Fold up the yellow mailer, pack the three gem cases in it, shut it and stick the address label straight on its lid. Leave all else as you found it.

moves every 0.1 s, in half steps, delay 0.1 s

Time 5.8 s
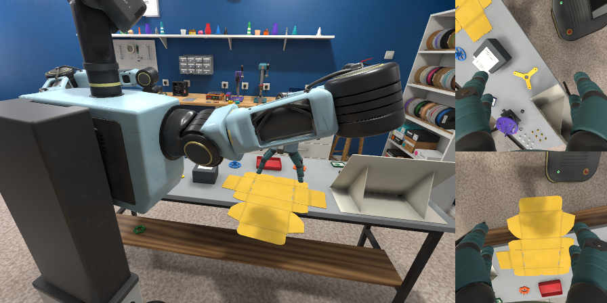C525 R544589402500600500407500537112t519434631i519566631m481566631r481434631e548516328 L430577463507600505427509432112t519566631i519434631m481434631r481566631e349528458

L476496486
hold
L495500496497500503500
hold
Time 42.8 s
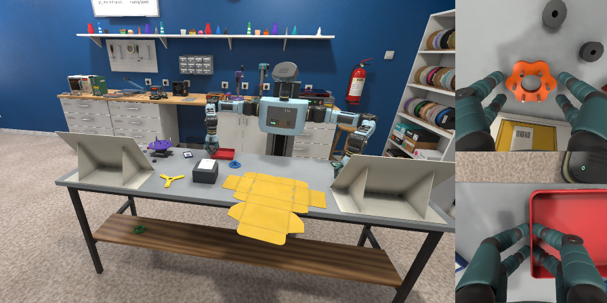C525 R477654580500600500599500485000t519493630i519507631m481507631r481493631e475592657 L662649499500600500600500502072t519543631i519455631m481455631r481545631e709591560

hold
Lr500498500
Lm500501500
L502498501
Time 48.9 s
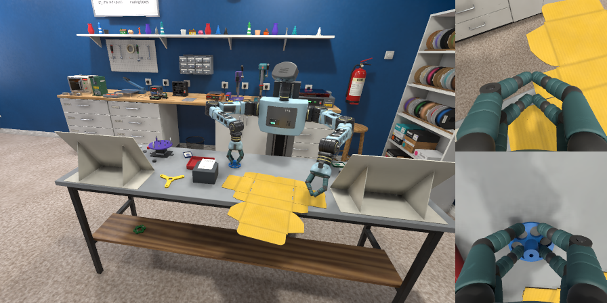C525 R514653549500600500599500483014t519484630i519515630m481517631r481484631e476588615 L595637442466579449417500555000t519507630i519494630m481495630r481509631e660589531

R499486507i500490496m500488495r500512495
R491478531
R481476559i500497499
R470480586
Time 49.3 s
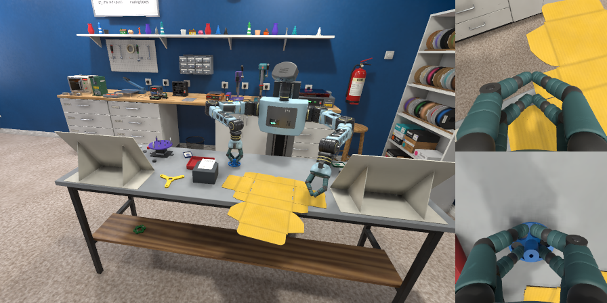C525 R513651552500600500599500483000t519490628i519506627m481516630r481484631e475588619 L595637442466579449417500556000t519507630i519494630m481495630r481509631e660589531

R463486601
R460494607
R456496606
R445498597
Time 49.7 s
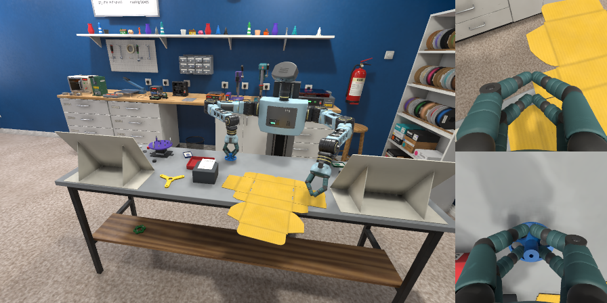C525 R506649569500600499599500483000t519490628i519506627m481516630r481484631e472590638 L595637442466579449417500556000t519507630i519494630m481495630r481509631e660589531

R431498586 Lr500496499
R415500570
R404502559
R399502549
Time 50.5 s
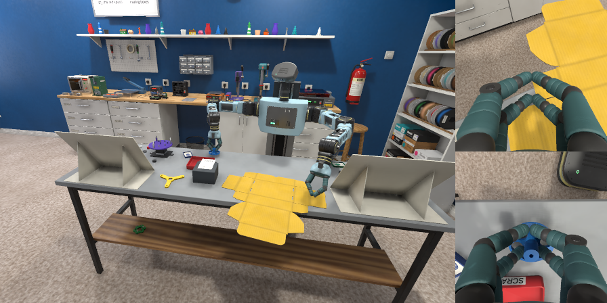C525 R477651588501600500599499483000t519490628i519506627m481516630r481484631e478595665 L595637442466579449417500556000t519507630i519494630m481495631r481508631e660589531

R467518515i500501500m500489496
Rt500496501i500505501m500494497r500506497
R499504502t500490503i500513504m500502500r500498500
Rt500486503i500518504m500508501r500491501
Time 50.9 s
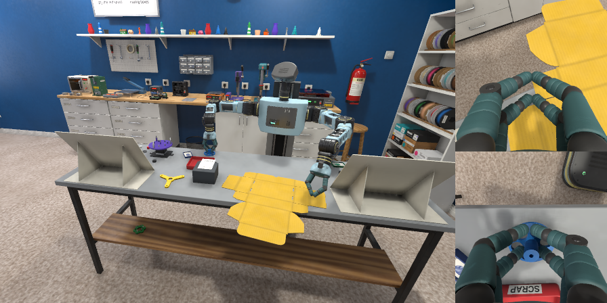C525 R473653589500600500599500483007t519487629i519510628m481517630r481484630e479595666 L595637442466579449417500555000t519507630i519494630m481495631r481508630e660589531

Rt500488502m500509501r500491501
Rr500492501
Rm500504500r500496500
Ri500502500
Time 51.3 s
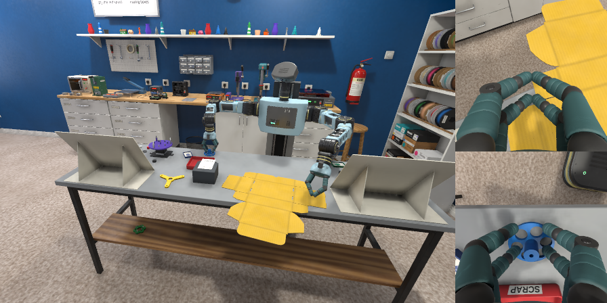C525 R473653589500600500599500483033t519475631i519524631m481525631r481475631e479595666 L595637442466579449417500555000t519507630i519494630m481495631r481508630e660589531

hold
hold
hold
hold
Lr500497498
R503498500
Lr500497499
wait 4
R502490501
R502478501
R502454501
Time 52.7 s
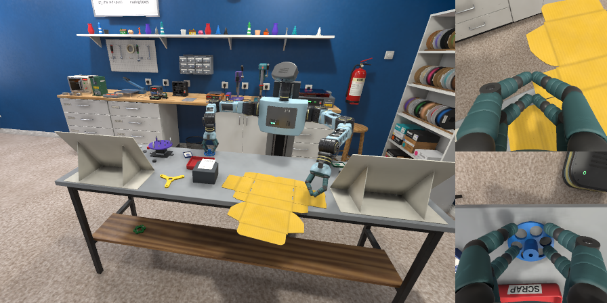C525 R473653589500600500599500483034t519475631i519525631m481525631r481475631e478595666 L595637442466579449417500555000t519507630i519494630m481495630r481509631e660589531

R507432498500502500500t500505500i500495500m500495500r500505500
R532422469500506497500
R560424438499516494500r500505500
R578440406498538486500t500505500i500496500m500495500r500505500
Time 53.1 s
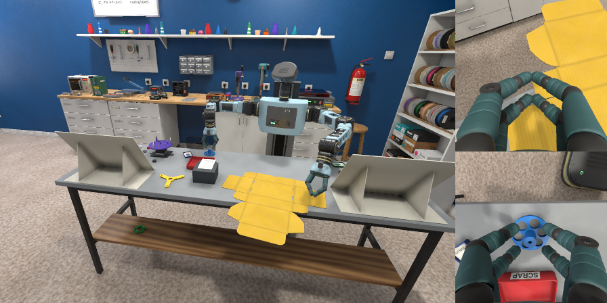C525 R475642587500600499598499481026t519479631i519521631m481522631r481478631e477594662 L595637442466579449417500555000t519507630i519494630m481495630r481509631e660589531

R582460391498560480500t500505500i500496500m500495500r500505500
R578478391497578472500i500496500m500495500r500505500
R572488394495588471500t500505500i500496500m500495500r500505500
R569494399495590468500t500505500i500496500m500495500r500505500
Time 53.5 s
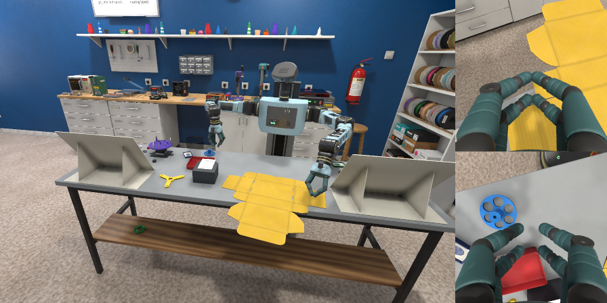C525 R488636570511599497586489451017t519484631i519517631m481517631r481483631e473589645 L595637442466579449417500555000t519507630i519494630m481495630r481509631e660589531

R566496399495592468500i500496500m500495500r500505500e497484433
R566498399494592467500t500505500i500496500m500495500r500505500e500484436
R566498399492592468500t500505500i500496500m500495500r500505500
R566498399492592468500t500505500i500496500m500495500r500505500
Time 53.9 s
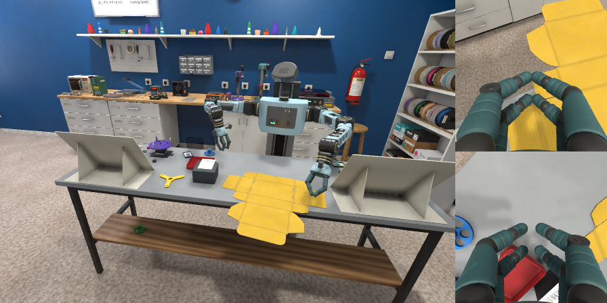C525 R499635553524596486548476416007t519489631i519513631m481511631r481489631e473587635 L595637442466579449417500555000t519507630i519494630m481495630r481509631e660589531

R565498401492592468500t500505500i500496500m500495500r500505500
R561498398492592468500t500504500i500501500m500495500r500505500 Lm500504498r500496498
R556498396492592468500t500502499i500496499m500496498r500504498
R546500391492592468500t500505498i500491497m500491496r500509496e514492434
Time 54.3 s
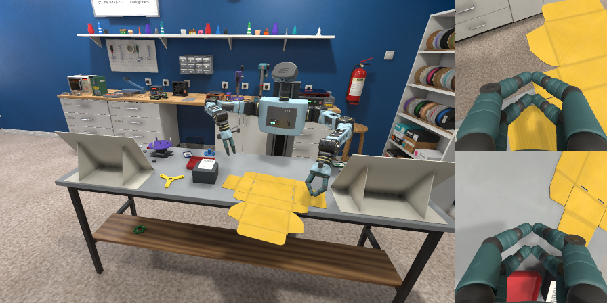C525 R510635536529591470496470405000t519495631i519510631m481507631r481493632e474586625 L595637442466579449417500555000t519507630i519494630m481495630r481508630e660589531

R534500384492592468500t500508496i500485494m500486493r500514493e519486428 Lr500496499
R517502377494592469500
R502504370494592469500t500502499i500496499m500495498r500505498
R488506365494592469500i500497499m500496498r500504498
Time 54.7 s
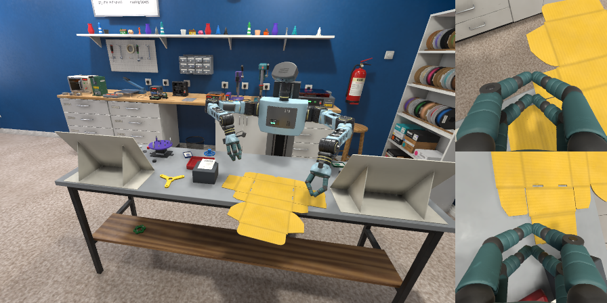C525 R515635516524586455445474421000t519496630i519507630m481506631r481494631e478584612 L595637442466579449417500555000t519507630i519494630m481496630r481509631e660589531

R482506360492592468500t500501499i500497499m500497498
R479506357491594470500r500504498
R478504364491588472500e570500400
R484502402492564481500e557500425
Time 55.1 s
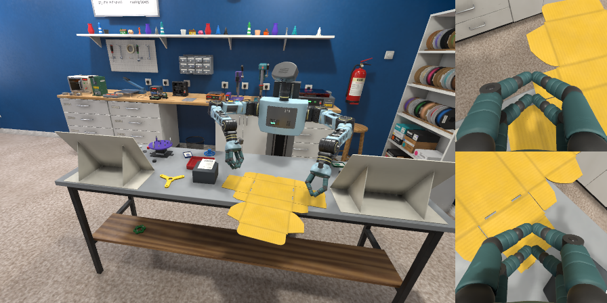C525 R512636493513581443410486460000t519495630i519508631m481507631r481494631e487585596 L595637442466579449417500555000t519507630i519494630m481496630r481508631e661589531

R490500448495536491500
hold
R496498499497506500500 Lr500497498
Lm500503498
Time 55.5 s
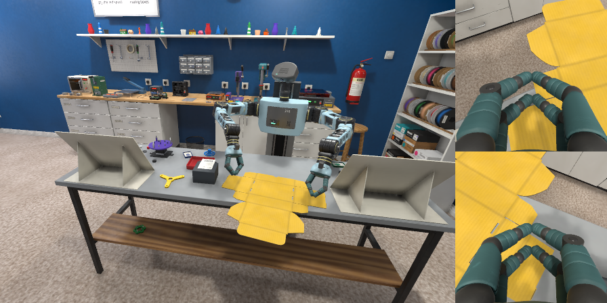C525 R510636483505580440402492480000t519495630i519508631m481507630r481494631e491584591 L595637442466579449417500555000t519507630i519494630m481496630r481508631e661589531

Rr500503498
Lm500503499
hold
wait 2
R499500502
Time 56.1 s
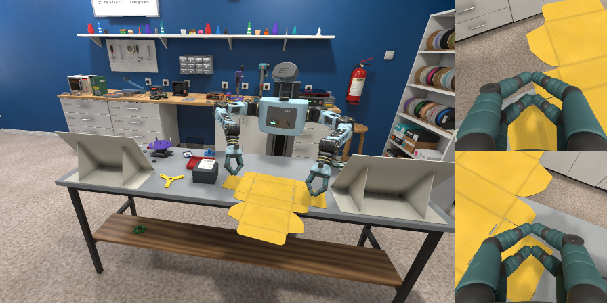C525 R510636483505579439402491481000t519495630i519508631m481507630r481494630e491584591 L595637442466579449417500555000t519507630i519494630m481495630r481509630e661589531

hold
R500500503
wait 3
R492500455499528492500
R485502416498552483500
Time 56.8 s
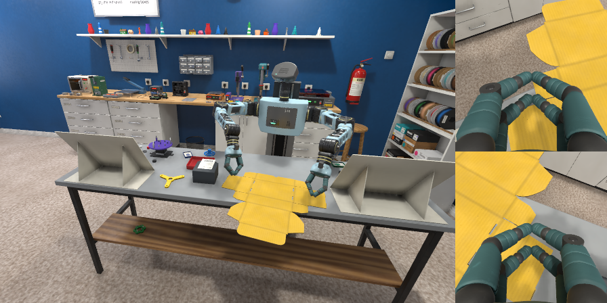C525 R510637483504579439402491481000t519495630i519508631m481507630r481494630e492585590 L595637442466579449417500555000t519507630i519494630m481495630r481509630e661589531

R488502419497552482500
R496502451
R498498486
hold
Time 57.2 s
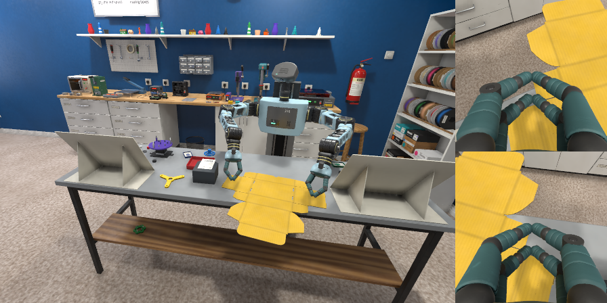C525 R508637471497579439400500505000t519495630i519508631m481507630r481494630e501587582 L595638441466579449417500555000t519507630i519494630m481495630r481509630e661589531

hold
R500498503500502500500
hold
Rm500497498
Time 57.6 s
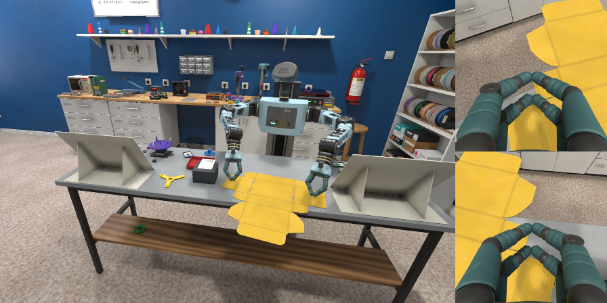C525 R508637471496579438400500506000t519495630i519508631m481507630r481494630e501587582 L595637442466579449417500555000t519507630i519494630m481495630r481509630e661589531

R500498503
Rm500497499 Lr500496499
hold
R502512504 L500512503
R502538504 L501538506
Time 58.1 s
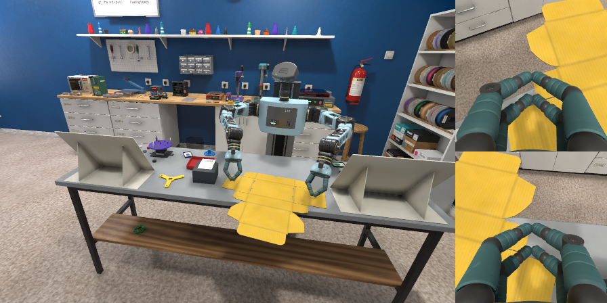C525 R508637471496579439400500507000t519495630i519508631m481507630r481494630e502587581 L595638442466579449417500555000t519507630i519494630m481495630r481508630e661589531

R502562507 L501562506
R501576506 L502576507
R502570507e507530495 L502570507
R501554506 L502554507
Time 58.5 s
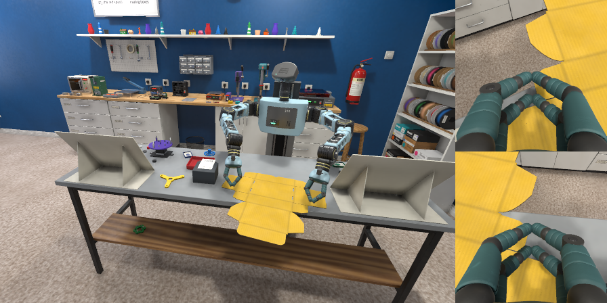C525 R508648472496579439400500507000t519495630i519508631m481507630r481494630e502592581 L595649442466579449417500556000t519507630i519494630m481495630r481508631e660594531

R501534506 L501534506
R502520504 L502522504
R501510508 L499510507
R505506517 L501504518
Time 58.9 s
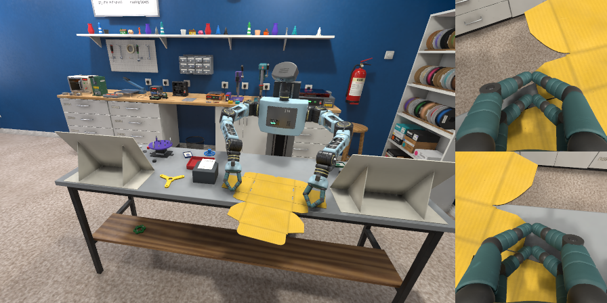C525 R508653472496579438400500507000t519495630i519508631m481507630r481494630e502594581 L595653442466579449417500556000t519507630i519494630m481495630r481508630e660596531

R506502533 L501504534
R507502552 L501504552
R506502566 L503504567r500497499
R505504573e450478547 L505504573
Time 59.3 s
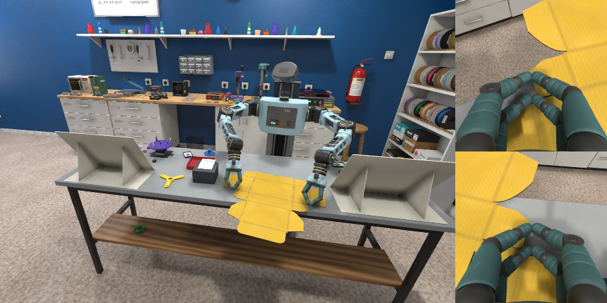C525 R509653478495578438400500507000t519495630i519508631m481507630r481494630e496592586 L595653449466579448417500555000t519507630i519494630m481495631r481508630e666595532

R507504577e453474549 L505504576
R507504577r500503499e457482547 L507504575
R507502577e459484551 L505504573r500498499
R505504576 L504504575e538490513
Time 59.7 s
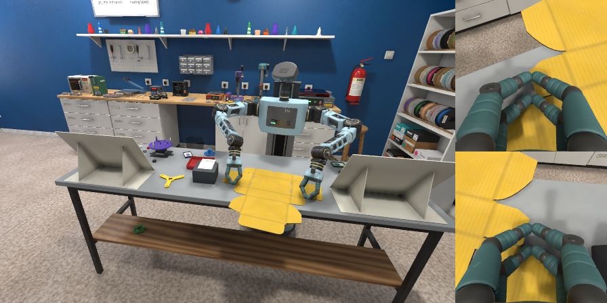C525 R510653490495578438400500507000t519495630i519508631m481507630r481494630e488588594 L596653461466578448417500555000t519507630i519494630m481495631r481508630e675593534

R505504576 L504504575e536492513
R505504576 L505504576e536492513
R505504576 L507504575m500503498e533496514
R505504576 L507504575
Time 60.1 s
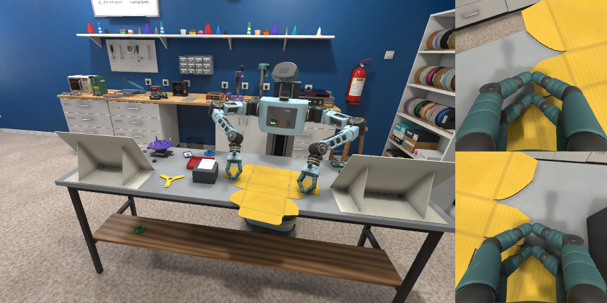C525 R511653502496578438400500507000t519495630i519508631m481507630r481494630e482586603 L597653472466578448417500555000t519507630i519494630m481495630r481508630e681592536

R505504563t500503499 L504504562502502501500
R503504541 L503504541
Lm500503499
Rm500497498
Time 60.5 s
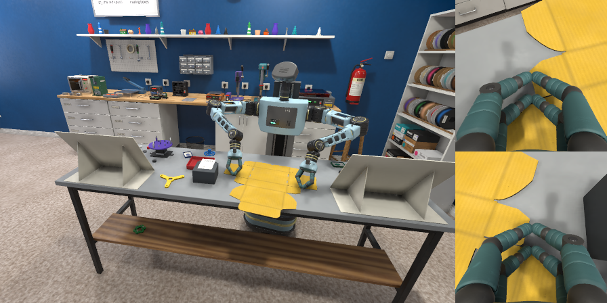C525 R511653510496578438400500507000t519495630i519508631m481507630r481494630e479586608 L597653480465578449417500556000t519507630i519494630m481495630r481508630e685592538

Rt500502499 L500504503501500498500
Rr500502499
Rm500497499
B499500500
B492498501
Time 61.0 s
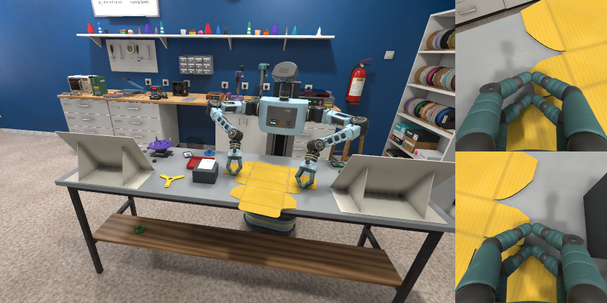C525 R511653510496579438400500507000t519495630i519508631m481507630r481494630e479586608 L597653480465579449417500556000t519507630i519494630m481495630r481508630e685592538

B479495502
B463491503
R498502512500502500500 Lm500502499 B450489504
Rm500498499 Lr500499500 B443487505
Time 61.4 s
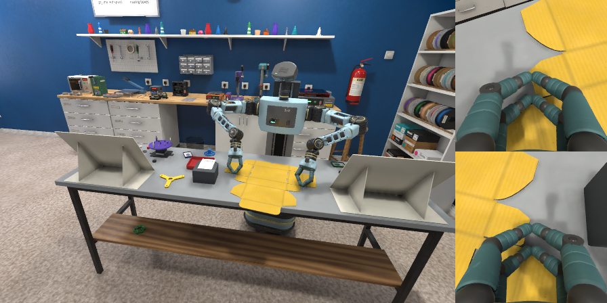C525 R513653520496579438400500506000t519495630i519508631m481507630r481494630e481586621 L599653490465579449417500556000t519507630i519494630m481495630r481508630e687592552

R499502504 Lr500499499 B442486505
B445487505
Rm500497499 Lm500503499 B453489504
B466492503
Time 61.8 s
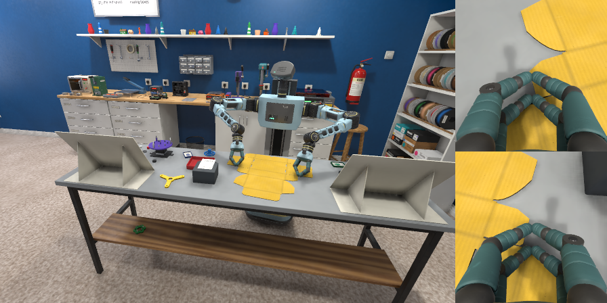C525 R517653543497579438400500506000t519495630i519508631m481507630r481494630e483586642 L603653515466579448416500554000t519507630i519494630m481495630r481508630e690592576

B481495502
hold
hold
hold
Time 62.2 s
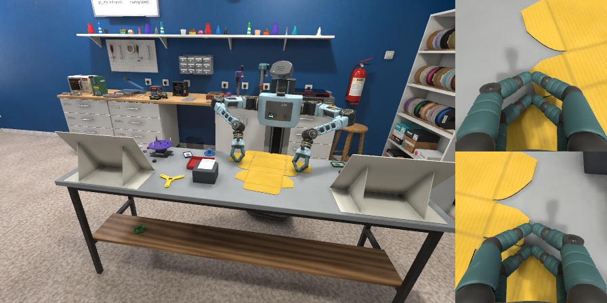C525 R518653550497579438400500505000t519495630i519508631m481507630r481494630e484586646 L605653522467579448416500554000t519507630i519494630m481495630r481508629e691592581

Lr500498500
hold
hold
R497488500 L503488497
R494472498499498502500t500502499i500497498m500498499 L505472494498502499500m500501500
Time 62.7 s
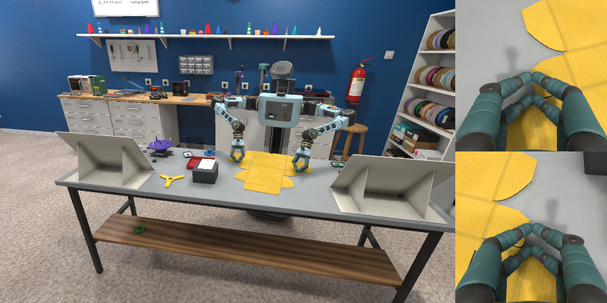C525 R518653549497579439400500505000t519495630i519508631m481507630r481494630e484586646 L605653521467579448416500554000t519507630i519494630m481495630r481509630e691592581

R493442502495486506500t500496500i500503499m500504500r500495500 L508442496494512498500t500504500i500497500m500495500r500504500
R493420512491472511500t500485501i500514500m500516501r500484501 L512420507485528496500t500515501i500485501m500483501r500514501
R492422522485452519500t500478501i500520501m500523501r500477501 L520422516477548494500t500521501i500478501m500476501r500520501
R490442528482436526500t500481501i500518501r500480501e477490566 L524442522469564491500i500480501r500518501
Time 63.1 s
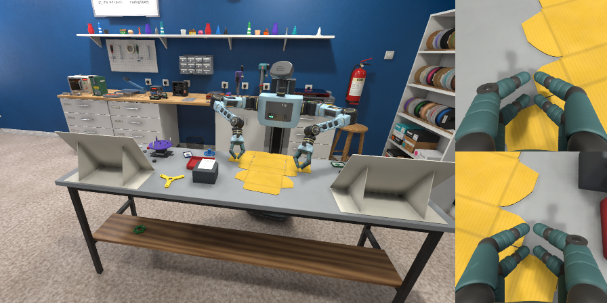C525 R517643550501576435400495492018t519483631i519517631m481518631r481482631e481583652 L606643522462576448423505564019t519519631i519484631m481483631r481518631e695589584

R491466531478426531500m500512500e479500568 L527466521463574488500i500487500
R491478531477420532500r500495500e480506569 L527478521462578487500r500505500
R489484532474420533500m500501500e484512564 L527482521460580489500m500498500r500501500
R488486531474420533500 L529484521460580489500
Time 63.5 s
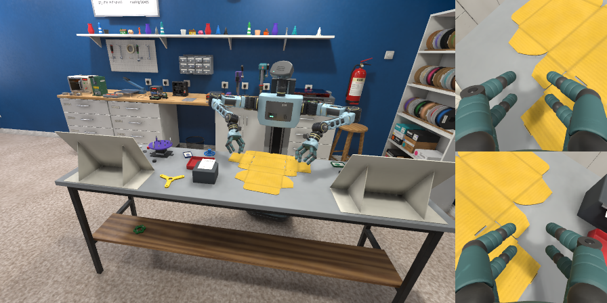C525 R515638555517569430415474454040t519472632i519528631m481530631r481471631e478584663 L610638525446569453457525587041t519529631i519471631m481471631r481529631e705589591

R488486531474420533500m500499500r500501500 L529486521460580489500m500501500
R489486530475420534500 L528488520462580487500t500499500i500501500r500499500
R489486530477418532500m500499500 L528488520462580487500
R491486531477418532500m500499500r500501500 L527486521462580487500
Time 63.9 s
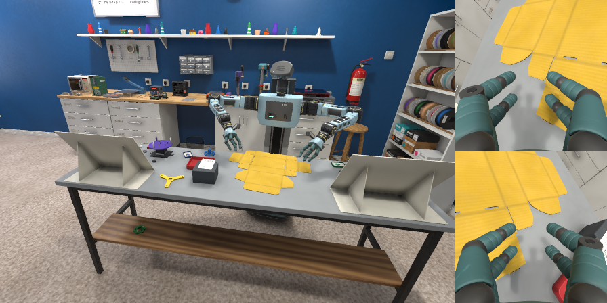C525 R514636560536565433449453428041t519472632i519529631m481529631r481471631e477587671 L614636529432565466500547588041t519528631i519472631m481471631r481529631e710591597

R491486531475418531500 L527486521462580490500
R491486531475418531500 L525486523462580490500
R492486529475418531500 L524486522463582488500
R492486529477418532500 L525486520462582487500e490498487
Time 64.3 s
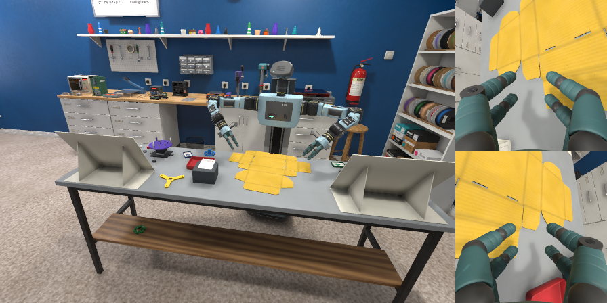C525 R512633565553564444495437423041t519472632i519529631m481528631r481472631e476590672 L619633532425564484540563567040t519528631i519472631m481472631r481528631e711592598

R492486529477418532500 L524486522462582487500e485496480
R493486531477418532500 L524484522462580487500e481492482
R493486531475418534500e505490465 L524484522462580487500e479494478
R495484529475418534500 L524484522462580487500e478492477
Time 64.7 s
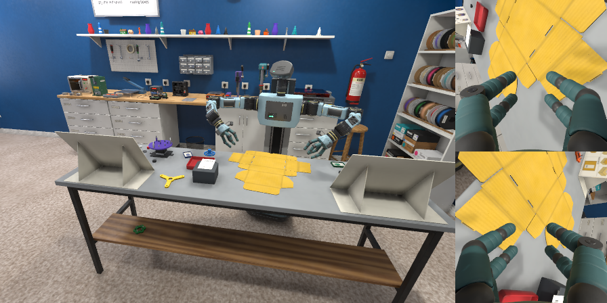C525 R511631570562568461540430440041t519472632i519529631m481528631r481472631e477590668 L623631536427569503567569527040t519528631i519472631m481472631r481528631e709591596

R495484529477418535500 L522484523462582487500
R493486528479422532500 L522486523464576487500
R495490522486444524500 L517490517475556490500
R497494513 L510494510
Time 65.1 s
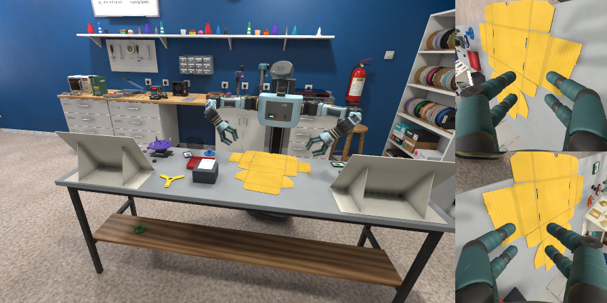C525 R510629575562575479570434473041t519472632i519529631m481528631r481472631e478588663 L626629539436575517573566483040t519528631i519472631m481472631r481528631e706590593

R501498506498488506500 L503498505495512496500
L500498503
hold
hold
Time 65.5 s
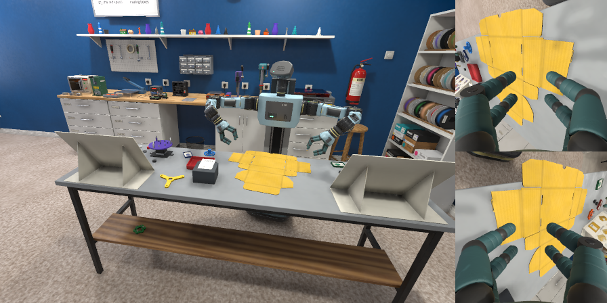C525 R510629575561577481573436478041t519472632i519529631m481528631r481472631e478587662 L627629540439577519573564478040t519528631i519472631m481472631r481528631e705590592

R499530502502500504500 L504530498498500496500
R497560500502500507500 L505562494498500493500
R496586499502502510500 L508588491496500489500
R495594496504502511500e504514485 L506596489496500489500
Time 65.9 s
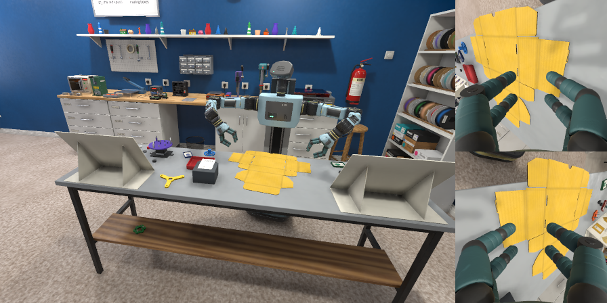C525 R509637575559579482575438477041t519472632i519529631m481528631r481472631e478589661 L627637539441579518575562477040t519528631i519472631m481472631r481528631e704592591

R500596497502502510500 L502596494496500489500
R505590497502500510500 L497590497496500492500e486518489
R513564497 L490564502e488512490
R518534497 L485534506e491504492
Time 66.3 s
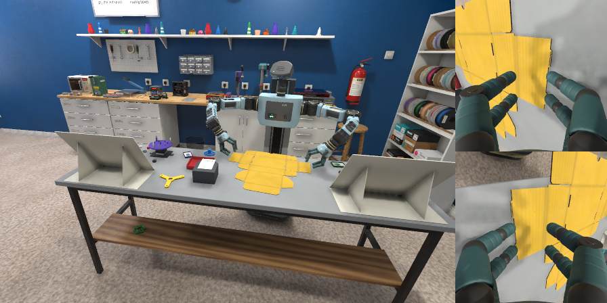C525 R510651574555582483578442476041t519472632i519529631m481528631r481472631e479592659 L627651538445582517578558476040t519528631i519472631m481472631r481528631e702595589

R518510497 L482510509
R518504497t500499500 L482504509
R514504496 Lt500502500
R508502499500500497500t500498500r500498500 L493502502502500501500r500502500
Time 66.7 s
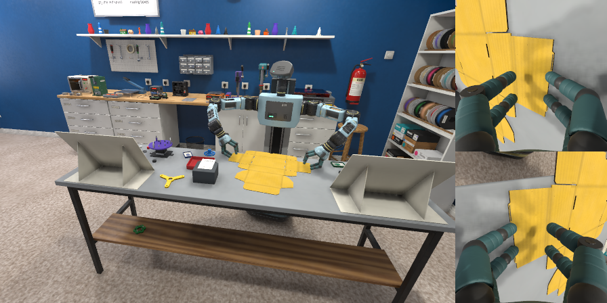C525 R512652573554582483579443476039t519473631i519529631m481528631r481473631e479592657 L625652539445582516578557476039t519527631i519472631m481472631r481527631e702595589

R503500500496500486500t500498500 L499500502504500514500t499502500
R499498502491500472500 L503498500510500526500
R495496503488502464500 L507494498511500534500r500501501
R493494502487500462500r500500501 L507492498511500537500
